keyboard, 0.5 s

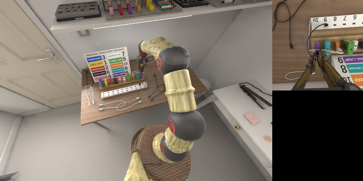R 55 691 654, -2 100 9, -97 0 -25, 9. Base. Camera 829, 0 86 51, 100 0 0

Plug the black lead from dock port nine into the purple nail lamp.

> r8 w2 x9
